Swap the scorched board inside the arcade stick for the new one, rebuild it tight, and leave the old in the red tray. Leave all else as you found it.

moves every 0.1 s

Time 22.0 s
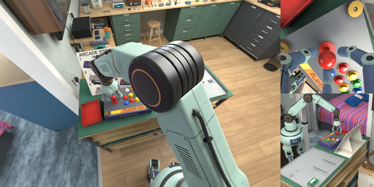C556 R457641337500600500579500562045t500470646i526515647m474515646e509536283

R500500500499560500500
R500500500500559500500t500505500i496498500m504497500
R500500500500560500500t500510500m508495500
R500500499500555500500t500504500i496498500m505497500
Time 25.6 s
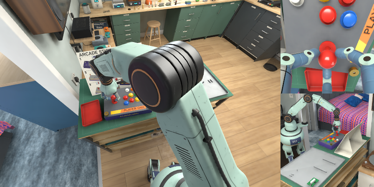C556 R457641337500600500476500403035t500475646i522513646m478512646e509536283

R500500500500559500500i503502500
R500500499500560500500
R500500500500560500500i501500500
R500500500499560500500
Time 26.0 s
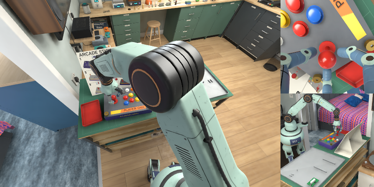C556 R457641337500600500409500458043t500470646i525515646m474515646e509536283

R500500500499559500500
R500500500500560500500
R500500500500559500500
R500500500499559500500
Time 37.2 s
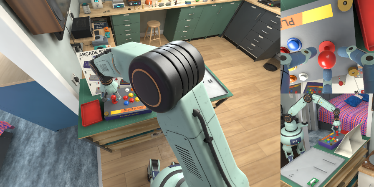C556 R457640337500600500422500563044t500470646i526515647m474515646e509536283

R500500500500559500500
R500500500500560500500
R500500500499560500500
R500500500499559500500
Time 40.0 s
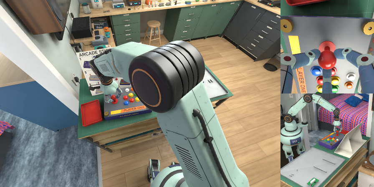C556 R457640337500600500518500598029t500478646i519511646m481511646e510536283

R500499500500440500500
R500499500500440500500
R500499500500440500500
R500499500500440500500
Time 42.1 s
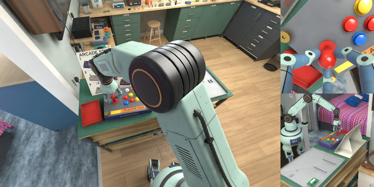C556 R457639337500600500554500416029t500477646i520510646m481511646e509535283

R500497500t500505498
R500494500
R500492500
R502490500500503500500
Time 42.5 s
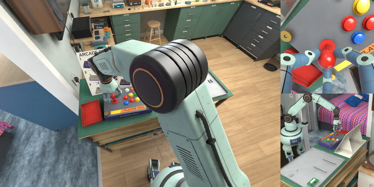C556 R457637337500600500553500415029t500477646i520510646m481511646e510535282

R511492501500523500500
R523496502500544500500
R537499503500553500500
R547501504500556500500t500507498i490496496m509495496
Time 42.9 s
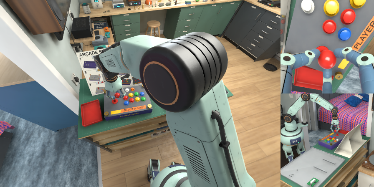C556 R466635338500600500502500400029t500477646i520510646m481511646e516530281

R553503504499556500500t500508497i489495495m510494495
R557505504499556500500m511494495
R557506505500556499500i489494495
R556506504500555499500
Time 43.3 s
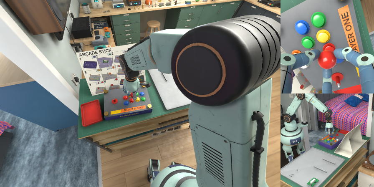C556 R490637340500600500426500432029t500477646i520510646m481511646e528525280

R557506504499555499500
R558506505499556500500
R557507505500556499500
R557508504500555499500
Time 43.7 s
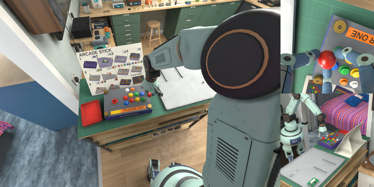C556 R515640342500600500400500510029t500477646i520510646m481511646e538522280

R556510504500555499500
R557512504500556499500
R556514504500555499500
R555516504500556500500
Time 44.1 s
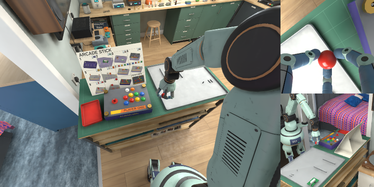C556 R539645343500600500440500580029t500477646i520510646m481511646e548522282

R550521504500556500500
R541527503499555499500
R525529502500555499500
R510528501500552499500
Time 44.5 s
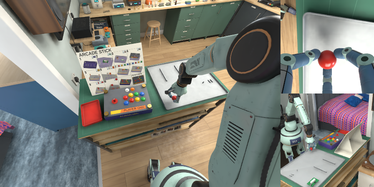C556 R557656345500600500520501598029t500477646i520510646m481511646e555528288

R501519500500532499500
R500511500500512500500t500506498i491496497m508495497
Rt500502499i497499499m503498499
R500501499t500499500i501500500m499501500
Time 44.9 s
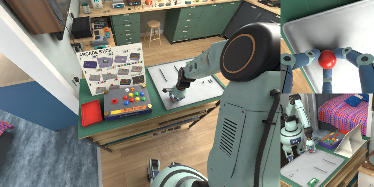C556 R557662345500600499547501588029t500477646i520511646m481511646e555531292

Rt500497500i503501500m497502500
Rt500495500i504502500m496502500
Rt500494500i505504500m495503500
hold
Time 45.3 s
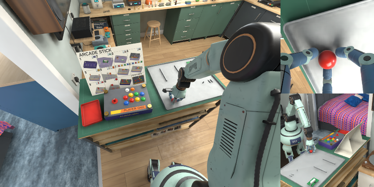C556 R557662345500600500547501588039t500472646i524513647m477514646e555531292

Ri502502500
hold
hold
R500493500500509500500t500504500i496498500m503498500
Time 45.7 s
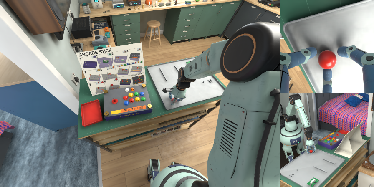C556 R557661345500600499548501588044t500470646i526515647m475515646e555531292

R499484500500520500500
R492476497500531500500
R483472494500539500500i496498499m503498499
R470474489500543500500t500505499i492496497m507496498
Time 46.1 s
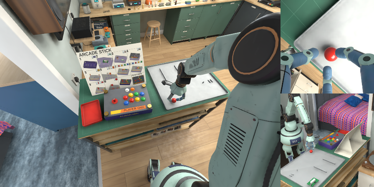C556 R552651343500600500584500554035t500474646i521512646m478513646e553526286

R460480484499544500500t500501500i497499499m502499500
R456485483499544500500t500504499i495497498m505497499
R455487483500544500500t500498501i504502502m497502502
R456488483500543500500
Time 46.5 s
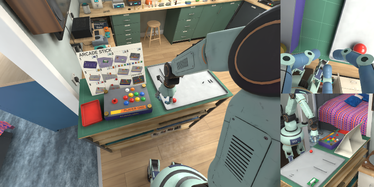C556 R533644335501600501600499492029t500476646i519511646m481511646e546520278

R456488483499544501500t500498501m496502501
R459491484499544501500
R464494486500542501500
R472497490500535501500
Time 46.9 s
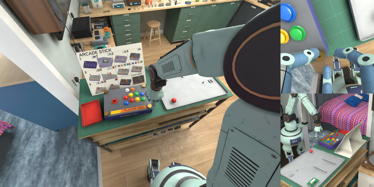C556 R517641329500600501576500435034t500475647i521512647m478513646e540517272

R482498494499525501500
R491499497499514500500
R497499499500505500500
hold
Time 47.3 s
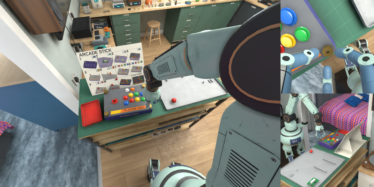C556 R513640328500600500563500422034t500475647i521512647m478513646e538517272

hold
R501506499
R501512499
R500514499500499500500
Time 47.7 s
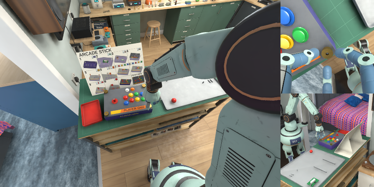C556 R513644327500600500563500422034t500475647i521512647m478513646e538518273

R500513499
R500512499
R500511499t500505500i495497500m504498500
R500507500
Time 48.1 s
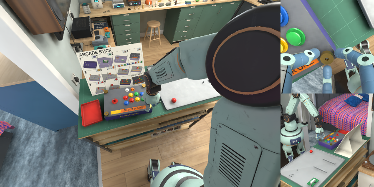C556 R513649327500600500564500423030t500477647i520511647m479512647e537520276

R500503500t500505500i495497500m504498500
R500501500t500505500i496498500m504497500
Rt500502500i499499500m502499500
Rt500503498i494497497m504497498
Rt500506497i490494495m508496496
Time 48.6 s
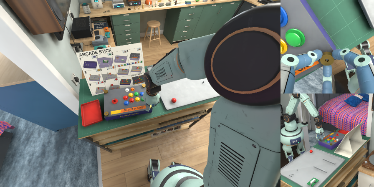C556 R513649327500600500564500423022t500481646i516509647m483510646e537520277

R500500500500496500500t500508496i488493493m510494494
R500500500500475500500i489493494m509495495
R500500500500453500500
R500499500500442500500i489493494m510495495
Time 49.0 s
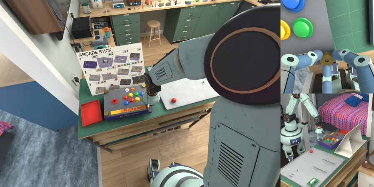C556 R513649327500600500592500460020t500482646i515509646m484509645e537520277

R500499499500440500500t500509496i488492493m511495494
R500500499500440500500t500511495i486491492m513494493
R500500499500440500500i485490491
R500499499500440500500
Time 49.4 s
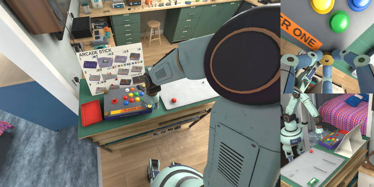C556 R513649327500600500589500547020t500482646i515509646m485509645e537520277

R500499499500440500500m513493494
R500499499500440500500
R501499499500441500500
R501499499500440500500
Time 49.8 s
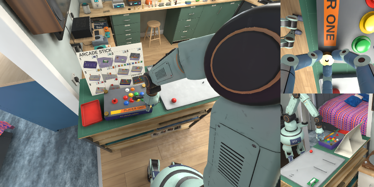C556 R513649327500600500519500598019t500482646i515509646m485509645e537520276

R501500499500440500500
R501500500500440499500
R501499500500440499500
R501499500500440500500
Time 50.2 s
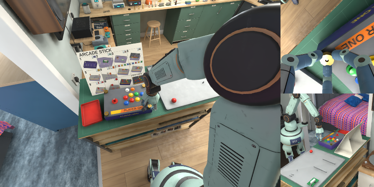C556 R513649327501600500435500576019t500482646i515509646m485509646e537520277

R501500500500440500500
R501499500500440500500
R501499500500440500500
R501500500500440500500
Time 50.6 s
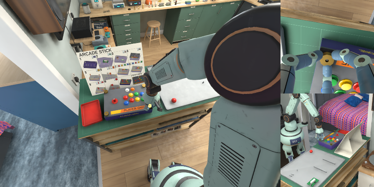C556 R513649327500600500400500496019t500482646i515509646m485509646e537520276

R501499500500440500500
R500499501500440500500
R500500501501441500500t500508497i489492494m510494495
R500500501501440500500t500503499i496497498m503498498
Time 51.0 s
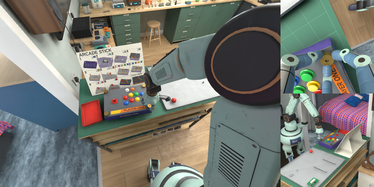C556 R513649327500600500440500420020t500482646i515509646m484509646e537520277

R500499500500448499500t500499500i501500500m499501500
R500500500500490500500t500497500i503502500m498502500
R500500500500535500500t500495500i504502500m496503500
R500500500500555500500
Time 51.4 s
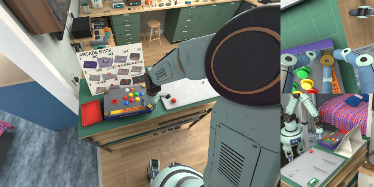C556 R513649327500600500437500422028t500478646i518511646m481512646e537520276

R500500500500559500500t500498500
R500500500500560500500t500499500i502501500
R500500500500560500500t500499500i502501500m499500500
R500500500500561500500t500498500i502501500
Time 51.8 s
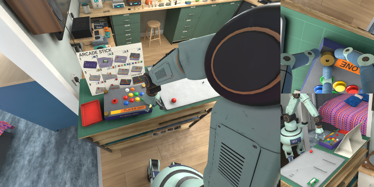C556 R513649327500600500400500501032t500476646i521512646m479512646e537520276

R500500500500560500500
R500500500500560500500
R500500500500560500500
R500500500500559501500
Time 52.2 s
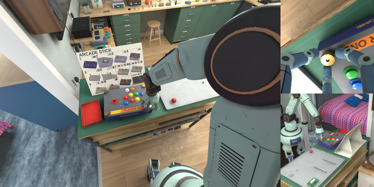C556 R513649327501600500438500579034t500475646i522513646m479512646e536520276

R500500500500559501500
R500500500500560500500
R500500500500560500500
R500500500500559500500
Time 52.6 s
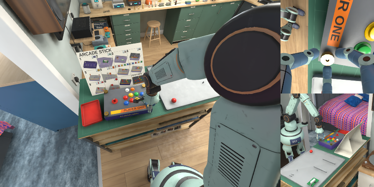C556 R513649327501600500522500597034t500475646i522513646m479512646e537520276

R500500500500560500500
R500500500500560500500
R500500500500560500500
R500500500500560500500
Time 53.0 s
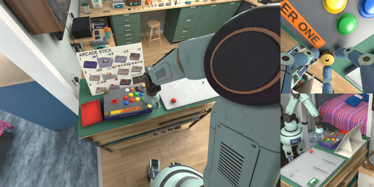C556 R513649327501600500590500543034t500475646i522513646m479512646e537520277

R500500500500560500500
R500500500500560500500
R500500500501560500500t500504500i496497500m503498500
R500500500501559500500
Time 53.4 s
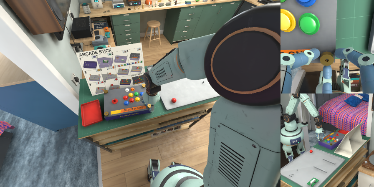C556 R513649327500600500590500456030t500477646i520512646m480511646e537520276

R500500500500555500500
R500500500500535500500t500504500i496498500m503498500
Ri496498500m503498500
Rt500504500m503498500
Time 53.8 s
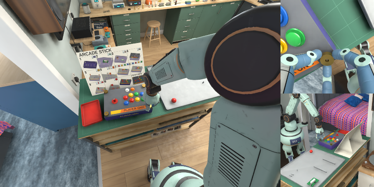C556 R513649327500600500564500423023t500480646i516509647m483510646e537520276

Rt500502499i496498498m503498499
R500500500500496500500t500507496i490494494m509495495
R500500500500475500500t500512494i485491491m515492492
R500500500500453500500
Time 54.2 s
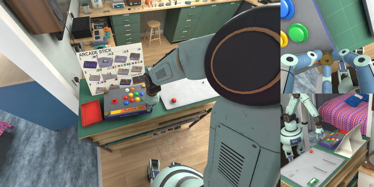C556 R513649327500600500581500442020t500481646i515509646m484508646e537520276

R500499500500442500500
R500499500500440500500
R500499500500441500500
R500499499500441500500
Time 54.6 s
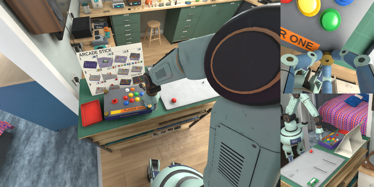C556 R513649327500600500596500527020t500482646i515509646m484508645e537520276

R500499499500440500500
R500499500500440500500
R500499500500440500500
R501499500500440500500
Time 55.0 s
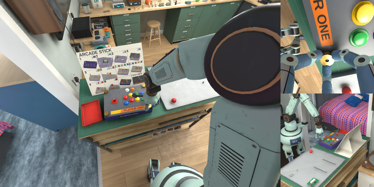C556 R513649327500600500539500592020t500482646i515509646m484508646e537520276

R501499500500440500500
R500499500500440500500
R500499500500441500500
R500499500500441500500
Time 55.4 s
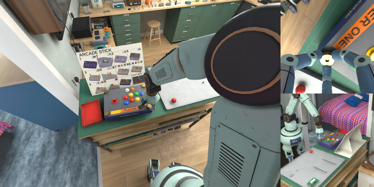C556 R513649327500600500453500588020t500482646i515509646m484508646e537520276

R501499500500440500500
R501499500500441499500
R500499500500441499500
R500499500500439500500i487490492m514494493
